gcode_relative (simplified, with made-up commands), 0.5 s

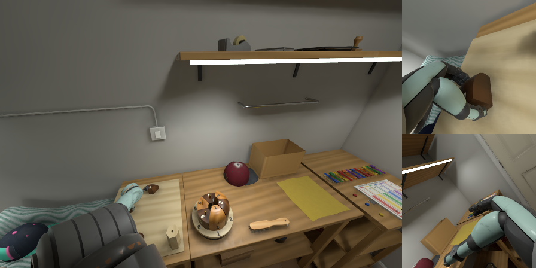R 319 -273 1076, 49 87 -2, 87 -49 6, 81, tips 13 -10 103, 18 89 104, 3 90 105. L 83 685 831, -1 2 -100, 39 -92 -2, 48, tips 13 -9 104, 18 -69 105, 3 -69 105. Base. Head 46 28. Camera 62 67 1539, 60 64 -48, 72 -69 -1

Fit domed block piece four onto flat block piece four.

T1 G91 G1 X0.0 Y0.3 Z0.1
T2 G91 G1 X34.6 Y-31.4 Z39.0 A-0.2 B-0.4 C-5.4 S32.9
T2 M100 (thumb) 0.8 -1.4 -0.6
